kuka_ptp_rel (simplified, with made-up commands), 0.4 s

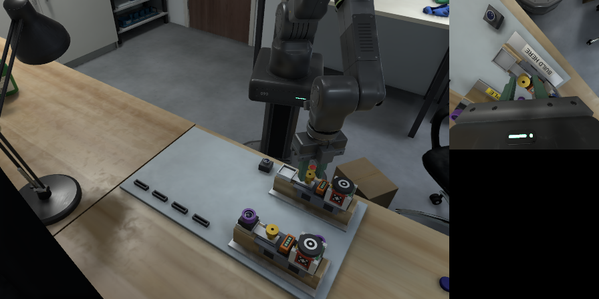R joints -17 49 81 0 50 171, 594 92 857, 0 0 -100, -44 90 0, 35. Torso joints 453. Base. Camera 1187 0 1425, -74 -15 -66, -22 98 2

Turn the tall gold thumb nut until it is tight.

PTP_REL {A1 0.01, A2 -0.04, A3 0.04, A4 -0.12, A5 0.03, A6 -17.87}
